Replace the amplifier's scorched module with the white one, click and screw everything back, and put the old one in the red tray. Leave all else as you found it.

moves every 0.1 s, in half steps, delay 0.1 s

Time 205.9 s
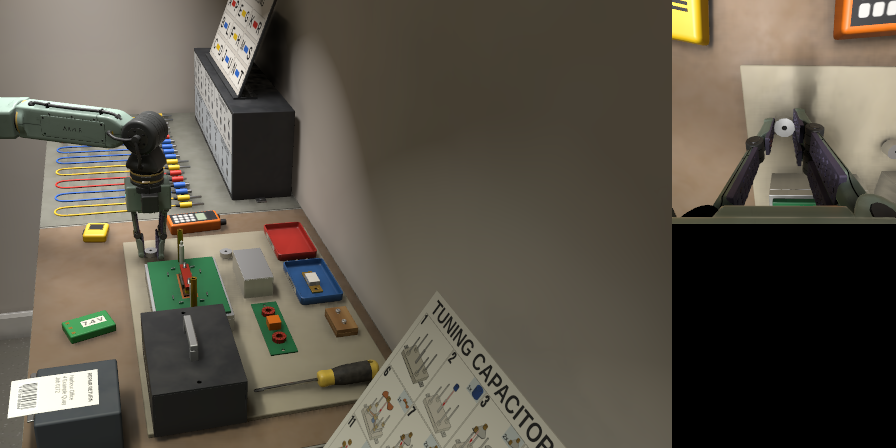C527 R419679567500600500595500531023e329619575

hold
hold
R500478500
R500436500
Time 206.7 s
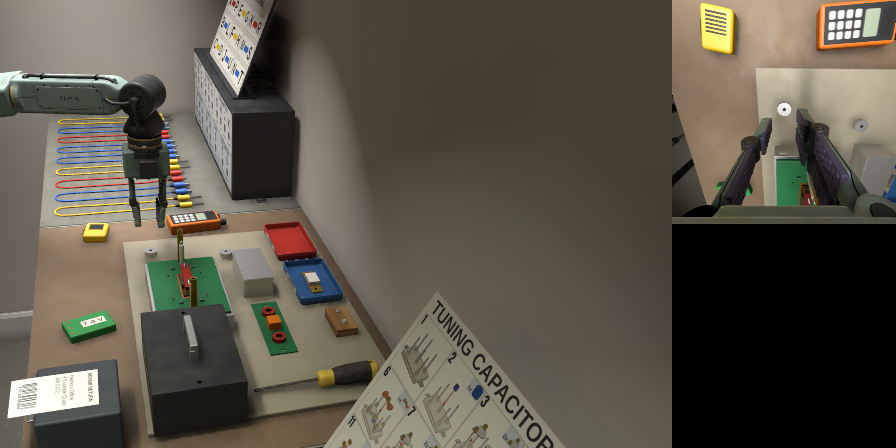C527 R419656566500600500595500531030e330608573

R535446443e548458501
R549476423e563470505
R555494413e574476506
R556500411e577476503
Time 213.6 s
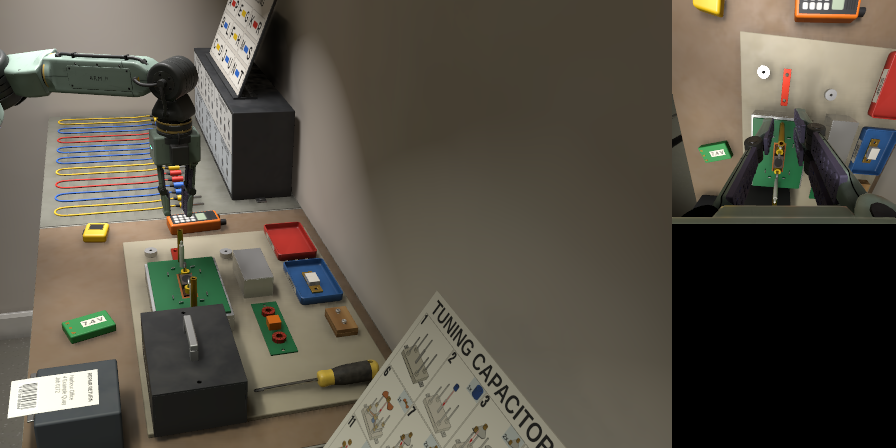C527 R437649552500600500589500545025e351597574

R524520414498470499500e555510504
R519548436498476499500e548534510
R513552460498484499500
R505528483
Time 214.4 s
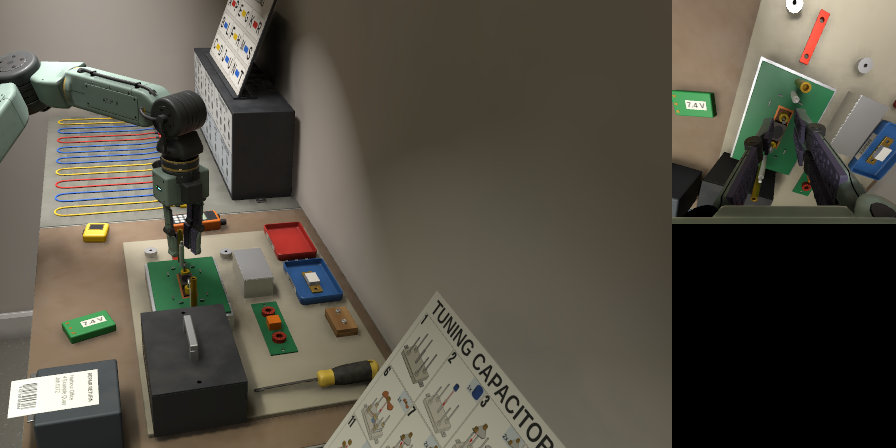C527 R442657534500600500577500564025e361600575

R498532499
R498546499
R500552500e505518504
R500540500
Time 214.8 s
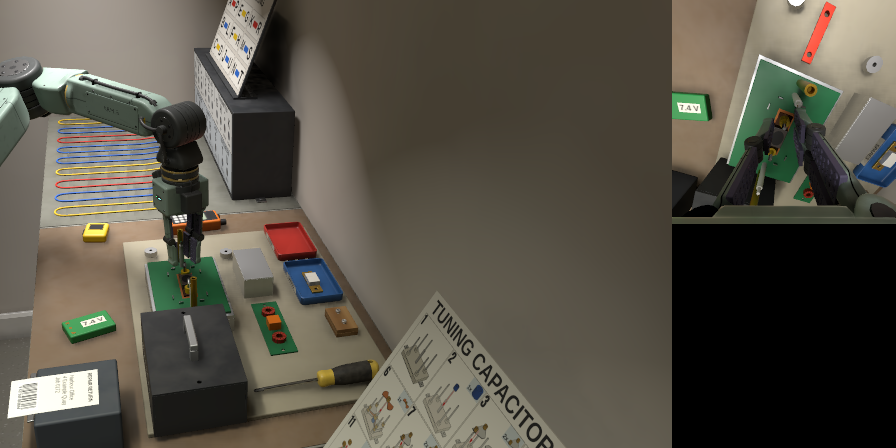C527 R442663534500600500577500564025e361603576

R500518500500500500500
hold
hold
R500500500500500500484
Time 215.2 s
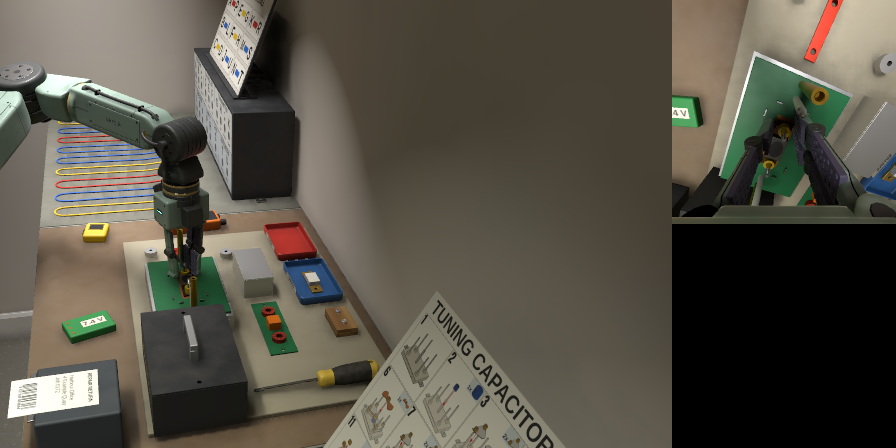C527 R442668534500600500577500564025e362605576

hold
hold
hold
hold
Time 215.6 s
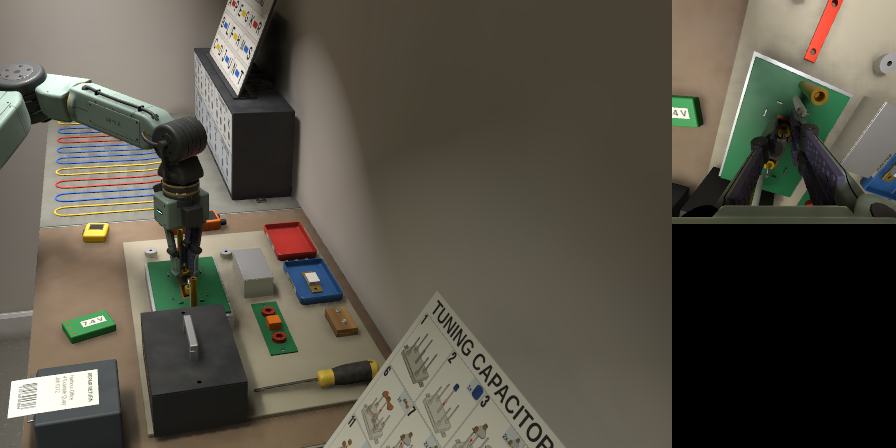C527 R442668534500600500577500564014e362605576

hold
R500500500500500500495
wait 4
R500478500
R500452500
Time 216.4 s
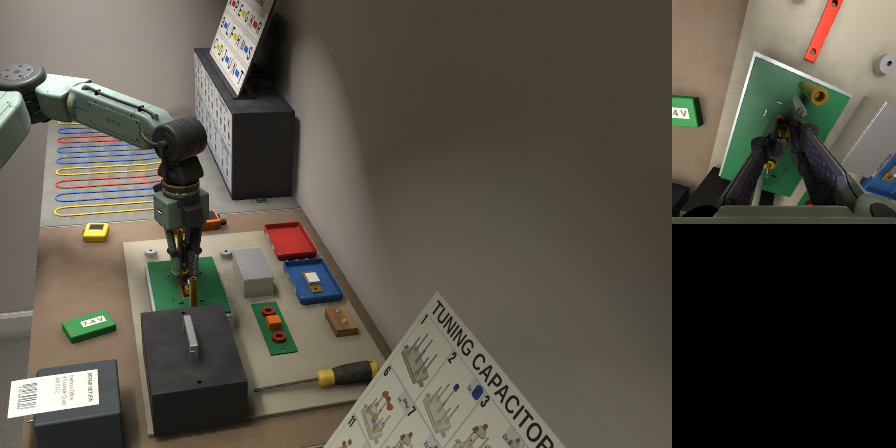C527 R442668534500600500577500564014e361604576

R499424502e496464489
R500408511e490458487
R499428548e479478493
R500464585e471502501
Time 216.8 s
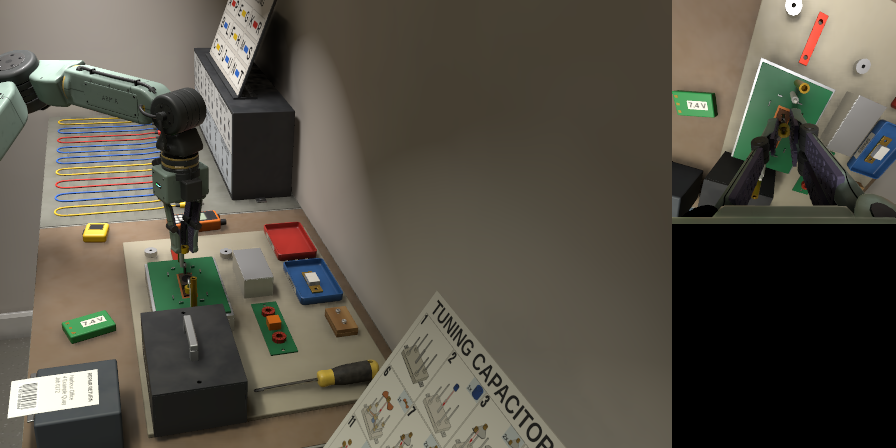C527 R442651536500600500577500564014e359598574

R500488605e469516506
R497498608e472516505
R496500609e476516505
R497504608e485514504
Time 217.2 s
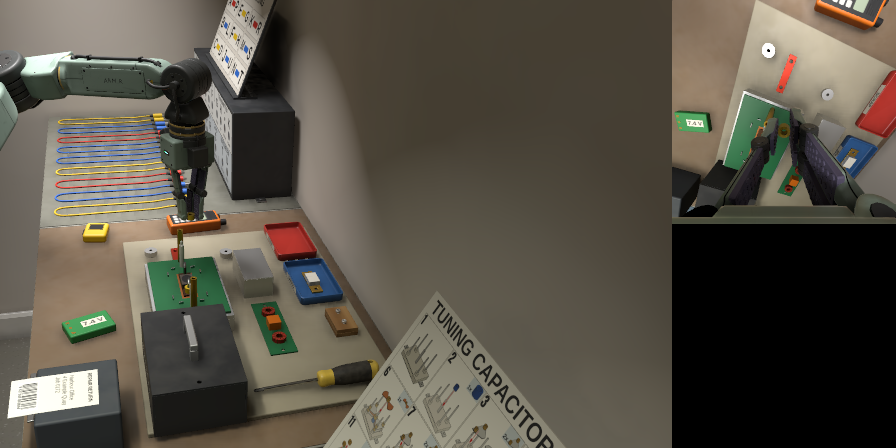C527 R441648556500600499577501564014e354601575

R499518604e491518505
R500538591e493524506
R499568558e494536508
R500594526e493546510
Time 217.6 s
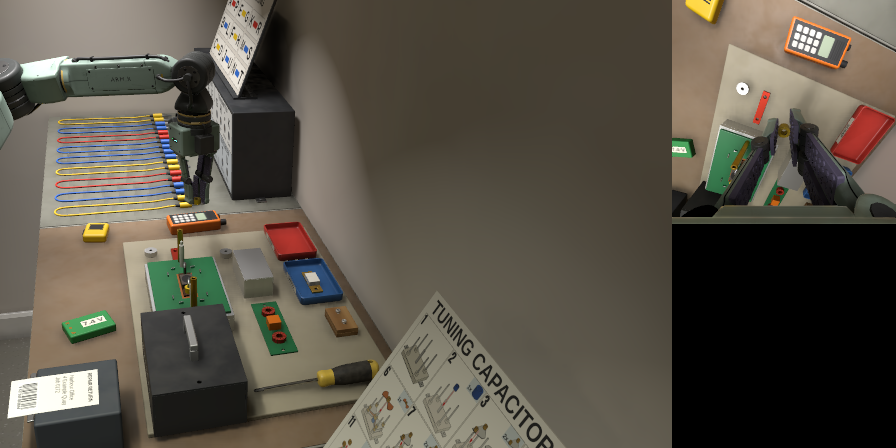C527 R441654579500600499577501564014e351607577

R500606504e492550509
R500600500e492548508
R500574500
R501546498
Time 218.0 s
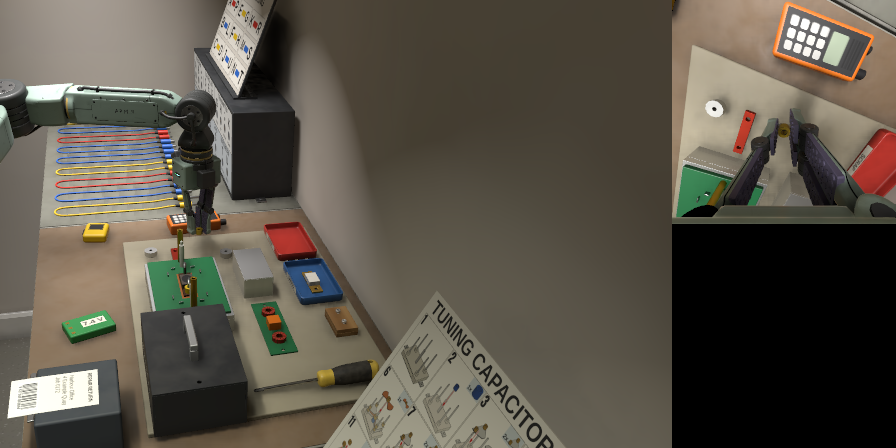C527 R440673581500600499577501564014e350615578

R501520498
hold
hold
R500502500500500500512
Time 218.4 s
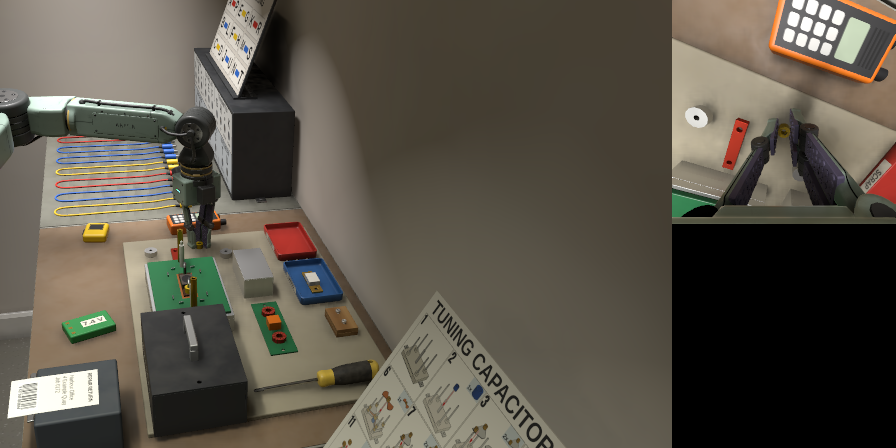C527 R440679581500600500577500564014e350619579

hold
R500500500
hold
R500492500
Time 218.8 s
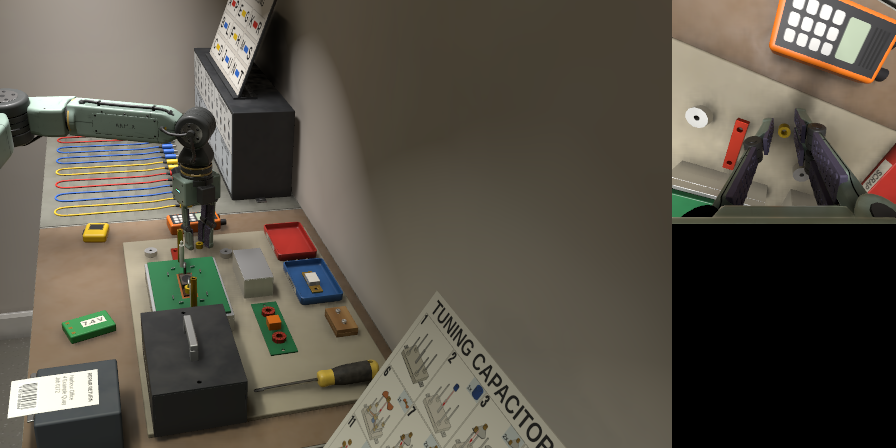C527 R440680581500600500577500564026e350619579

R500454500
R500410500e501452494
R500390500e504442491
R500390496500502500500e511444490
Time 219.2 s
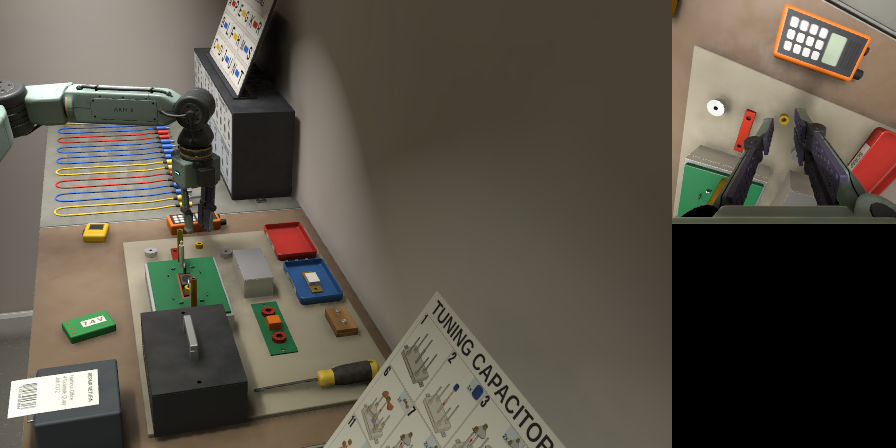C527 R440663581500600500577500564026e350611577

R504410471500510500500e508456491
R507436440500520500500e512466492
R508466412499530502500e519480495
R510490397499536502500e524496500
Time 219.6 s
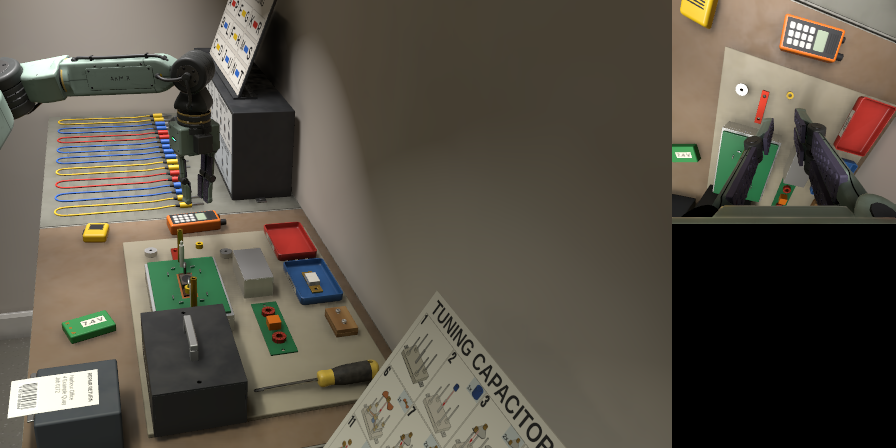C527 R441649572500600500583500555026e352604576

R510500391500538500500e529498499
R511502389500540500500e536496498
R511500389497540501500e545496498
R511500389497540501500e552498496
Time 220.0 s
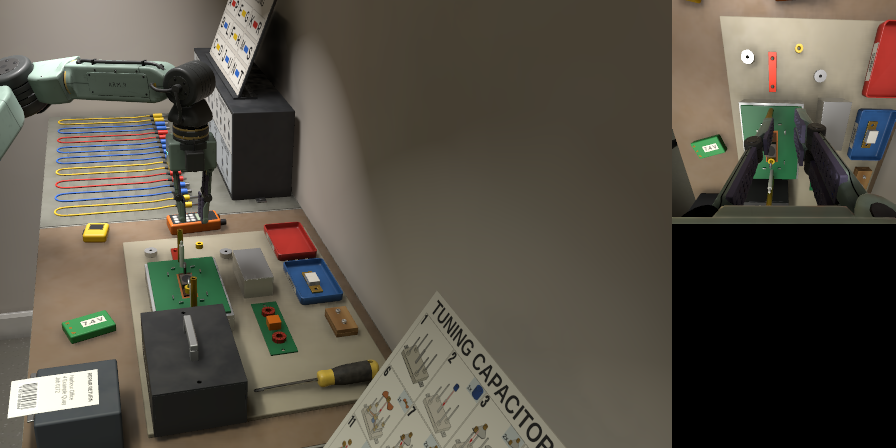C527 R444649545500600500597500525026e361602575

R511502389498538499500e558496492
R509508393498536499500e561498489
R508532410498532499500e555510493
R507556433500524500500e545522498
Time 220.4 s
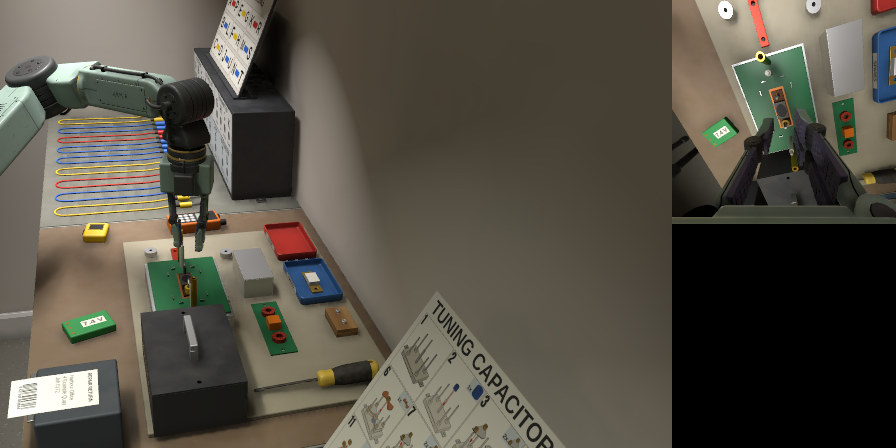C527 R446652522500600500600500498026e373602574

R504542467498512499500
R500514491
hold
R500500500
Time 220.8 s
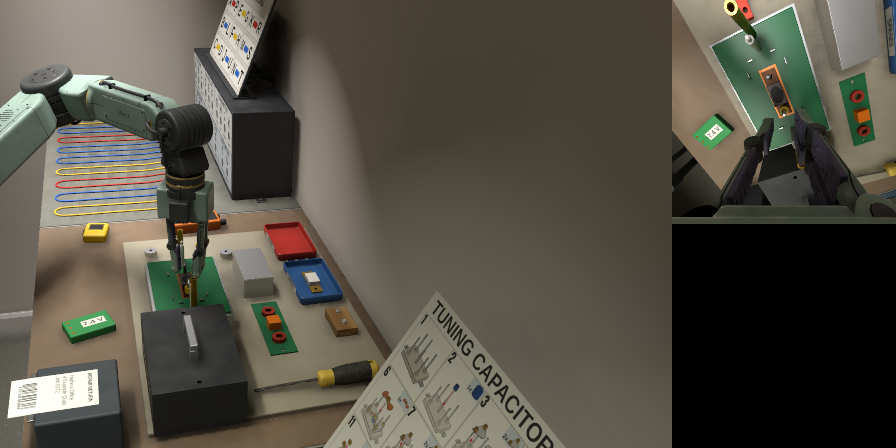C527 R447657518500600500600500492026e376605574

R502504501
R502522501
R500540500499500502500
R500550500
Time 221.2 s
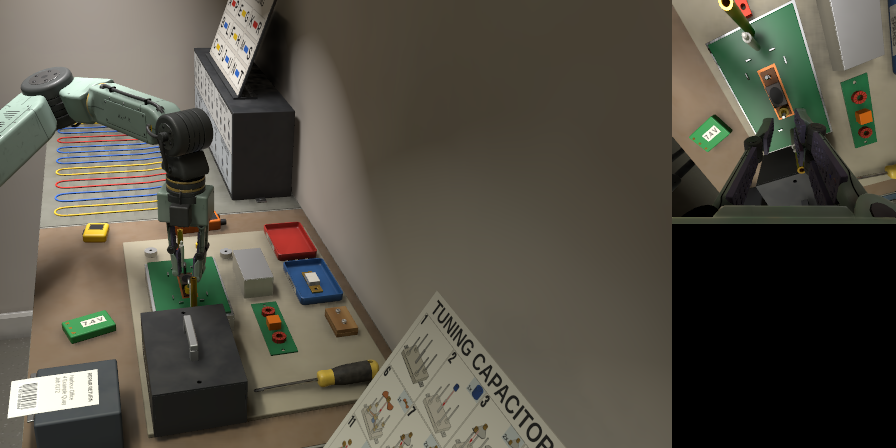C527 R447662518500600499600500492026e377607574

R500548500e504514502
R500528500e503504499
R500508500e500502500
hold
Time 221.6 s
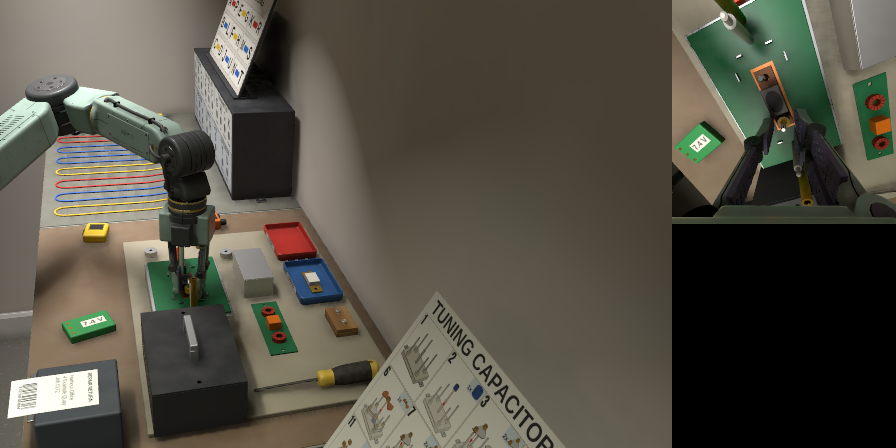C527 R447668518499600499600501492026e377610575

R500500500500500500484
hold
hold
hold
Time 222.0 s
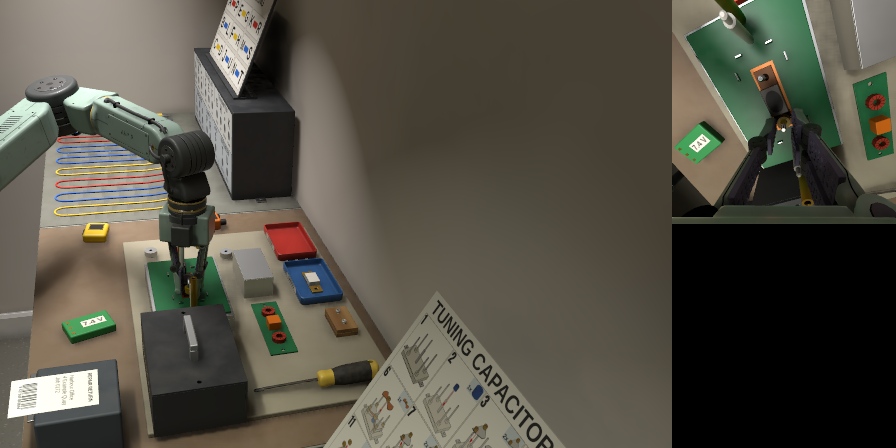C527 R447668518499600499600501492014e377610575

hold
hold
R500500500500500500495
hold
hold
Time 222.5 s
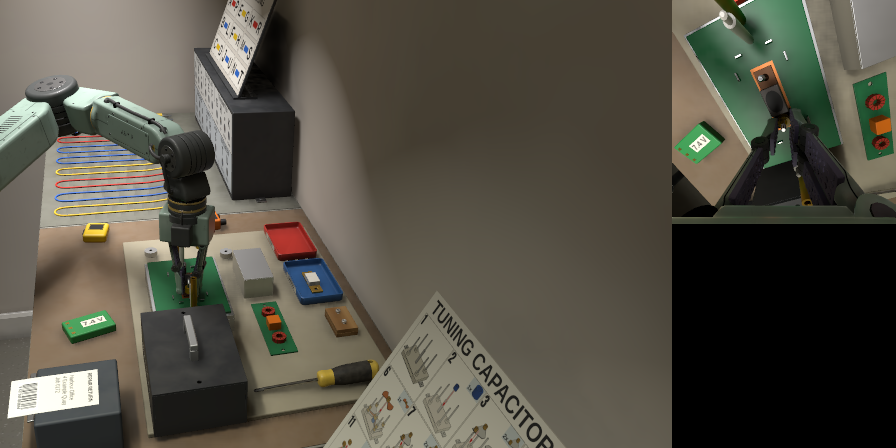C527 R447668518499600499600501492014e377610575

hold
hold
R500478500
R502450501
R502422505
